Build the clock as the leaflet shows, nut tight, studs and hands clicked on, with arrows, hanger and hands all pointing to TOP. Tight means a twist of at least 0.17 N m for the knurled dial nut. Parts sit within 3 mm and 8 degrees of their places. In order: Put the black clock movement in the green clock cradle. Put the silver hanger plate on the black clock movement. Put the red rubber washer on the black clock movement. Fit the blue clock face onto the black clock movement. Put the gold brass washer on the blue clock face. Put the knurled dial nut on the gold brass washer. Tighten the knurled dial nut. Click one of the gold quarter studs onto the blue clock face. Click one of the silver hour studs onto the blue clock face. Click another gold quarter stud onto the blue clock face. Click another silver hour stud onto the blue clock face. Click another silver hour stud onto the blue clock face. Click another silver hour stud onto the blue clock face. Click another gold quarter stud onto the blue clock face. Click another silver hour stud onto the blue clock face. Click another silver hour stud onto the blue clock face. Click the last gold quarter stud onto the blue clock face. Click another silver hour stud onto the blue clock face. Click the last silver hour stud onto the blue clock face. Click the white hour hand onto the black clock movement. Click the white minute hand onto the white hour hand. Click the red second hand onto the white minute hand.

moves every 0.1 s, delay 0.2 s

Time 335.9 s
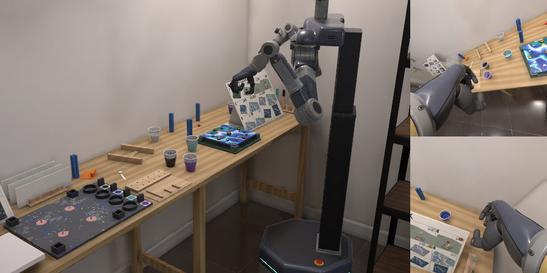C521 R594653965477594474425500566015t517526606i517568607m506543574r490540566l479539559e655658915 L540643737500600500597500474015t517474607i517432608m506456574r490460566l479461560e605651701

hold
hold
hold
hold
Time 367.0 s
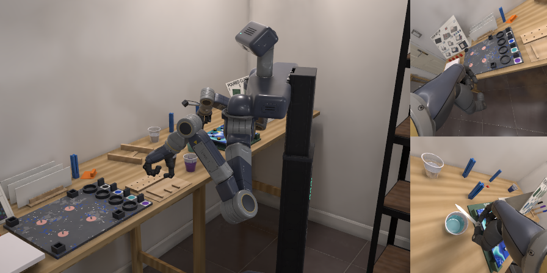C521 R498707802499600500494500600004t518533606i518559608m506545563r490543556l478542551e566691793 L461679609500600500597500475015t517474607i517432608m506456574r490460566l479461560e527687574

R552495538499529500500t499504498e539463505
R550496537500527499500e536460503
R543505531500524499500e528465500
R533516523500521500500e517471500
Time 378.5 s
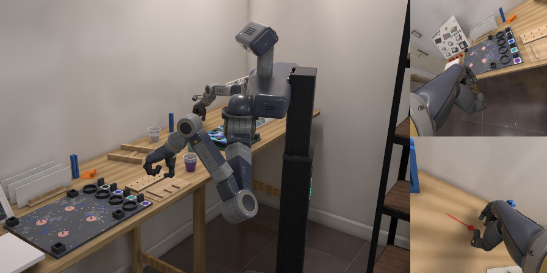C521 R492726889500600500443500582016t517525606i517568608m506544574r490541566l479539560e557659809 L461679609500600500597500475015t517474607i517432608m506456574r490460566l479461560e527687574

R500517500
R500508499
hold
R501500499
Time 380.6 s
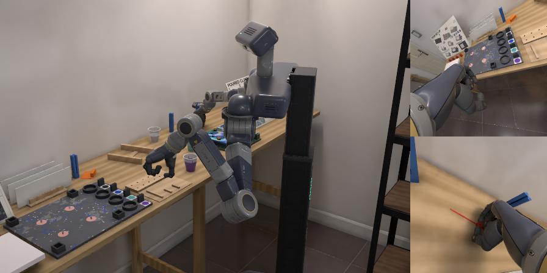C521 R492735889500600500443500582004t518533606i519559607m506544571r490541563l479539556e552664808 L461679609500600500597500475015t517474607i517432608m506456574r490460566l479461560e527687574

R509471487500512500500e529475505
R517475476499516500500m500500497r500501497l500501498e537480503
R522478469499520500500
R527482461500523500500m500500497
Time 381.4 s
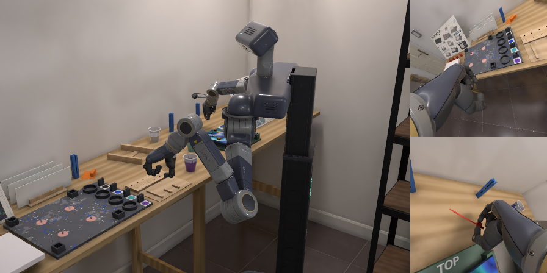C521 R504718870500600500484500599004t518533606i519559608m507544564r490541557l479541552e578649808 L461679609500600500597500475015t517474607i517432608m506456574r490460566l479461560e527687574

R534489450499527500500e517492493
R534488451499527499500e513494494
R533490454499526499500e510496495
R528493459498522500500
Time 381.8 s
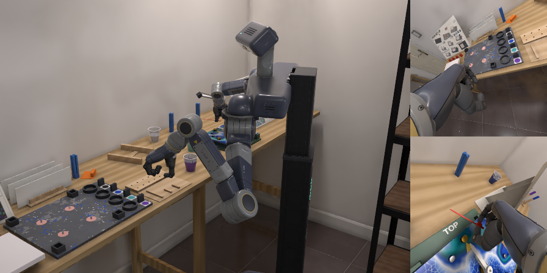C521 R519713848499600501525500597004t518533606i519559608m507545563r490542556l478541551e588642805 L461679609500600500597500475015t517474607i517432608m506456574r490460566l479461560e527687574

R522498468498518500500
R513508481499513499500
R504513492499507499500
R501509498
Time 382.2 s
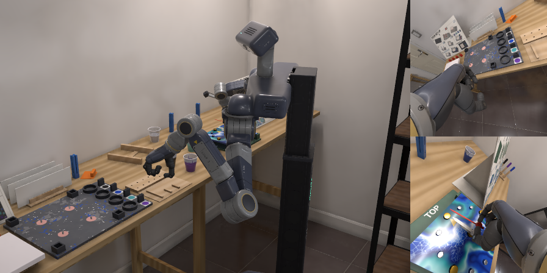C521 R532710830499600501556500583004t518533606i519559608m507545563r490542556l478541551e593642802 L461679609500600500597500475015t517474607i517432608m506456574r490460566l479461560e527687574

hold
hold
hold
hold
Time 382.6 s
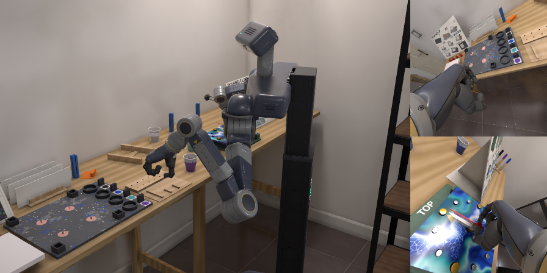C521 R533714829500600500561500580004t518533606i519559608m507545563r490542556l478541551e592645803 L461679609500600500597500475015t517474607i517432608m506456574r490460566l479461560e527687574

hold
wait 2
R500499500500501500500
R500500499
R500503499500502500500e494495503
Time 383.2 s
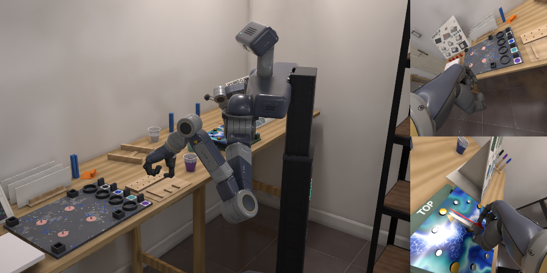C521 R533714829500600500561500580004t518533606i519559608m507545563r490542556l478541551e592645803 L461679609500600500597500475015t517474607i517432608m506456574r490460566l479461560e527687574

R500505500500503500500e493493503
R499504500e493494503
R500504499500501500500e495495502
R501503500e498498501
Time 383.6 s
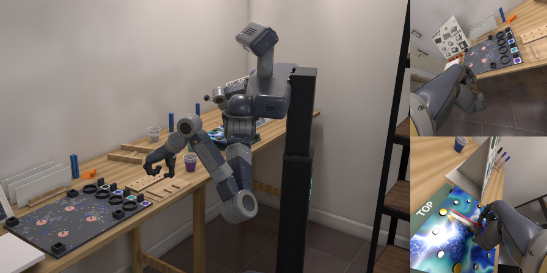C521 R532715829500600500563500577004t518533606i519559608m507545563r490542556l478541551e590644804 L461679609500600500597500475015t517474607i517432608m506456574r490460566l479461560e527687574

R501502500e499501501
Re499500500
hold
hold
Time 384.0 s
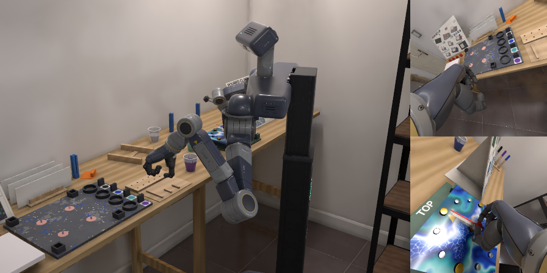C521 R532716829500600500564500577004t518533606i519559608m507545563r490542556l478541551e589642804 L461679609500600500597500475015t517474607i517432608m506456574r490460566l479461560e527687574

hold
R501499499
R501497499
hold
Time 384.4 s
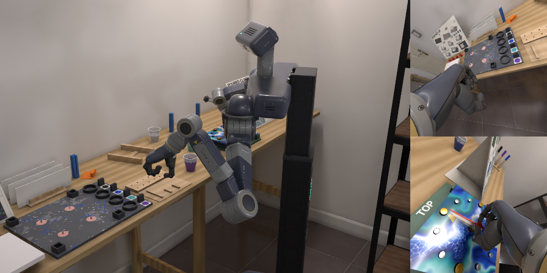C521 R532716829500600500564500577004t518533606i519559608m507545563r490542556l478541551e589642804 L461679609500600500597500475015t517474607i517432608m506456574r490460566l479461560e527687574

hold
R500501499
R500503499
hold
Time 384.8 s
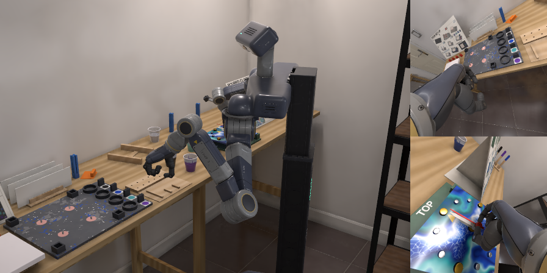C521 R532716828500600500564500577004t518533606i519559608m507545563r490542556l478541551e589642804 L461679609500600500597500475015t517474607i517432608m506456574r490460566l479461560e527687574

R501501500
hold
hold
R501499500
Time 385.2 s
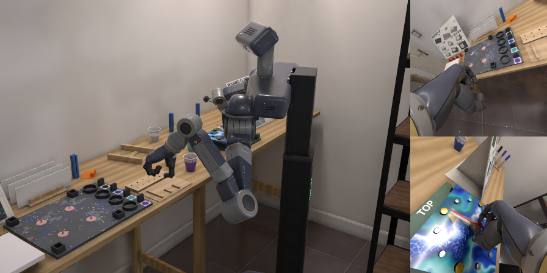C521 R532716828500600500564500577004t518533606i519559608m507545563r490542556l478541551e589642804 L461679609500600500597500475015t517474607i517432608m506456574r490460566l479461560e527687574

R501497500
R502497500t501504498i501493496r500501500l500501499
R502498501
R502501501
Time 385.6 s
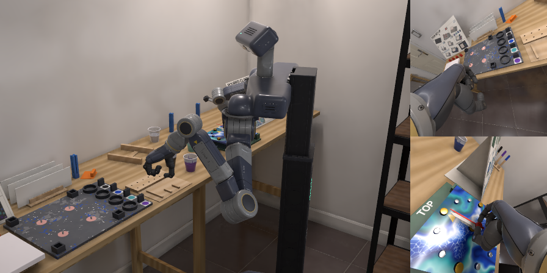C521 R532716829500600500564500577004t518533606i519559608m507545563r490542556l478541551e589642804 L461679609500600500597500475015t517474607i517432608m506456574r490460566l479461560e527687574

R501504500
hold
hold
Rt500502500i501494498
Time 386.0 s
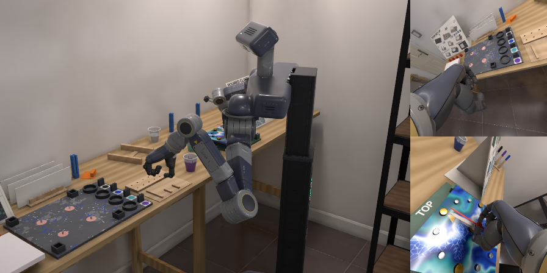C521 R532717829500600500564500577004t519533606i519559607m507545563r490543556l478542550e589643804 L461679609500600500597500475015t517474607i517432608m506456574r490460566l479461560e527687574

Rt499500500i500496498m500500501r500500501l501499501
Rt499501500i500495498m500500502l501499502
R501501499t499502500i501495498m500500501
R501502499t500503499i501494497
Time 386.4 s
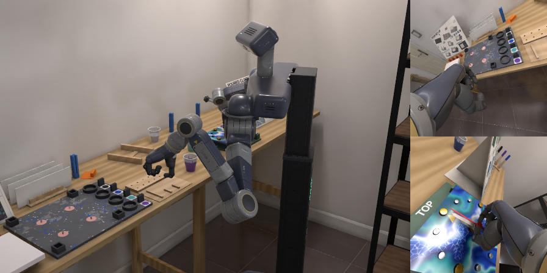C521 R532717829500600500564500577004t518533606i518559607m506545564r490543557l478542551e589643804 L461679609500600500597500475015t517474607i517432608m506456574r490460566l479461560e527687574

R501503500i501495497m500500499r500500499l500500499
R501503500t500501499i501496498m500499500r500499500l501500500
Rt500502499m500500501r500500501l500500501
Ri501495498r500500501
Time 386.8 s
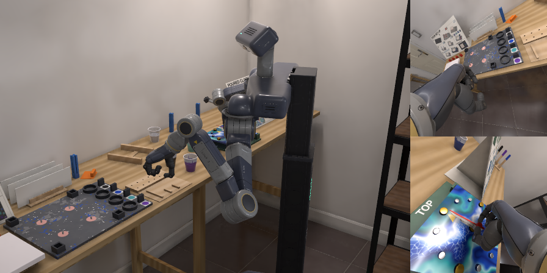C521 R532717829500600500564500577004t518533606i518558607m507545564r490543557l478541552e589643804 L461679609500600500597500475015t517474607i517432608m506456574r490460566l479461560e527687574

Rt500503499
Rt500504499i501494497m500500499r500500499l500500499
Rt500503499i501495498
Rt500501500i500498500l501500500
R501500500t500499500i500501500m500500501r500500501l500500501
Rt500497500i500502500r500500501
R501498500t500496501i500504500
R500486498500498500500t500496500
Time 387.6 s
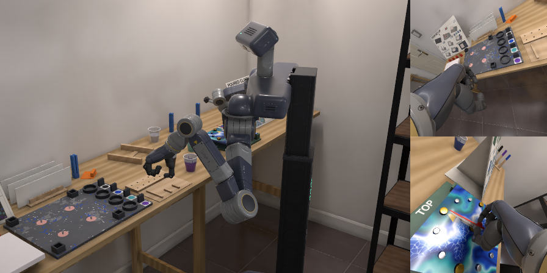C521 R532717829500600500564500577005t518532606i519559608m507544565r490542558l478541553e589643804 L461679609500600500597500475015t517474607i517432608m506456574r490460566l479461560e527687574

R498473495500494500500t500498500i499504500m500500501r500500501l501500501e506483497
R494469487500480500500t499500500m500499505r500499504l500500502e510475493
R489469478500466500500m500500506r500499505l501498503e519472487
R486469474500460500500t500501500m500500506r500499504l501498503e524473483
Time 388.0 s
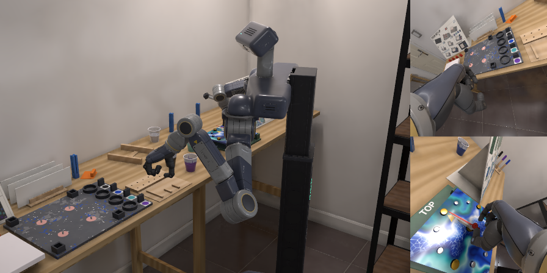C521 R531710827500600500557500582012t518528607i518564608m506544566r490542559l478541553e590640803 L461679609500600500597500475015t517474607i517432608m506456574r490460566l479461560e527687574

R488474476500464500500m500500504r500499503l501499504e524475481
R494485487500480501500r500500502e514485487
Rr500500502l500500502
Rm500500501l500500501
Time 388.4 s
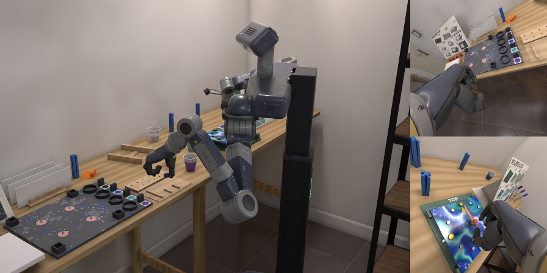C521 R526698817501600500507499600011t518529607i518565608m507544573r490541564l479539558e599628797 L461679609500600500597500475015t517474607i517432608m506456574r490460566l479461560e527687574

hold
hold
hold
R501498499 L501498499
R501493500e499493500 L501493500e500494500
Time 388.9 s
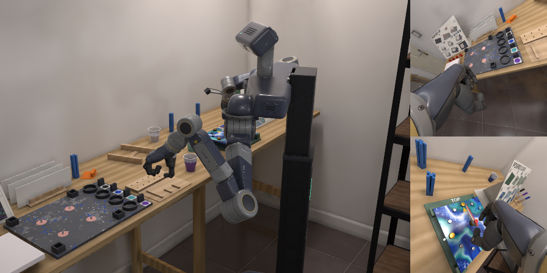C521 R526698817500600500506500600011t518529607i518565608m507544574r490541566l479539559e600627796 L461679609500600500597500475015t517474607i517432608m506456574r490460566l479461560e527687574

R501487500e499486500 L501487500e500487501
R501481500e499481500 L501481500e500481500
R501476499e500479500 L501476500e498477498
R501473499e501477499 L501473499e497474497
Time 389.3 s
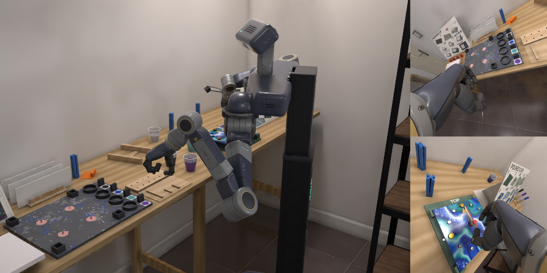C521 R526695817500600500506500600011t518529607i518565608m507544574r490541566l479539559e600623795 L461676609500600500597500475015t517474607i517432608m506456574r490460566l479461560e527684574

R501476500e500478500 L501477499e499477499
R501478500e500479500 L501479500e500479500
R501479500e500479500 L501479500e500479500
R501480500e499479500 L501479500e500480500
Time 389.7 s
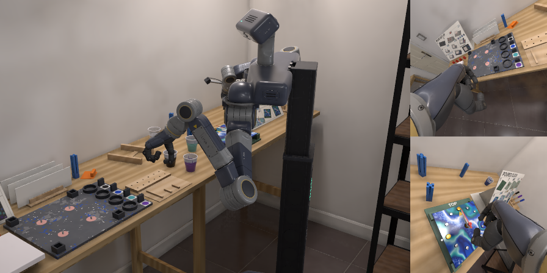C521 R526684817500600500506500600011t518529607i518565608m507544574r490541566l479539559e601613795 L461665609500600500597500475015t517474607i517432608m506456574r490460566l479461560e526673573

R501481500e499480501 L501480499e500481501
R501480500e499480501 L501480499e500480501
R501479499e500480500 L500479500e500479500
R501478499e500479500 L500479500e500479499
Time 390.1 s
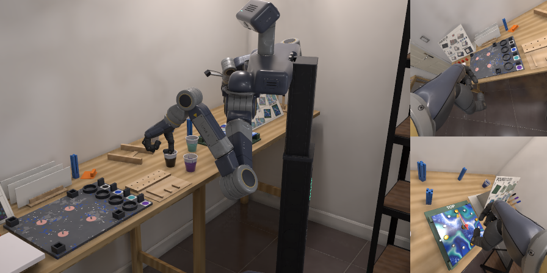C521 R526676817500600500506500600011t518529607i518565608m507544574r490541566l479539559e601604795 L461657609500600500597500475015t517474607i517432608m506456574r490460566l479461560e526664573

R501479500e499480500 L501480499e500480500
R501483500e499482501 L501483499e502484502
R501490500e498487502 L501490500e504489504
hold
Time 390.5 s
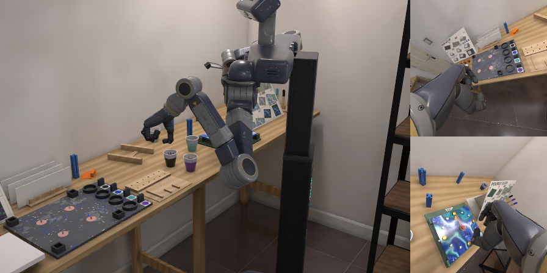C521 R526665817500600500506500600011t518529607i518565608m507544574r490541566l479539559e601595795 L461647609500600500597500474015t517474607i517432608m506456574r490460566l479461560e526655573

L501499500
hold
hold
hold
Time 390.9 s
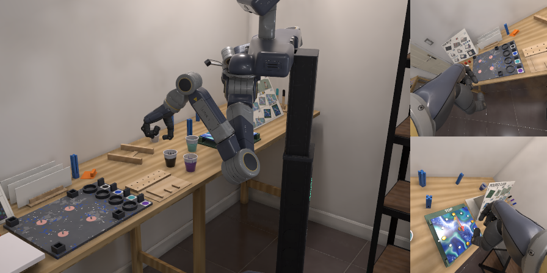C521 R526663817500600500506500600011t518529607i518565608m507544574r490541566l479539559e600592796 L461644609500600500597500475015t517474607i517432608m506456574r490460566l479461560e527652574

R501499499
hold
hold
hold
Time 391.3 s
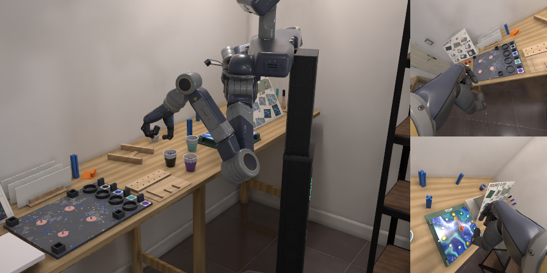C521 R526663817500600500506500600011t518529607i518565608m507544574r490541566l479539559e600592795 L461644609500600500597500475015t517474607i517432608m506456574r490460566l479461560e527652574

hold
hold
hold
hold
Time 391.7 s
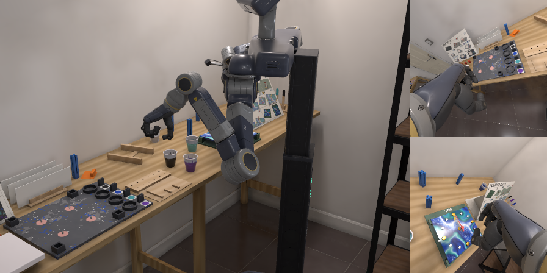C521 R526663817500600500506500600011t518529607i518565608m507544574r490541566l479539559e600592795 L461644609500600500597500475015t517474607i517432608m506456574r490460566l479461560e527652574

done
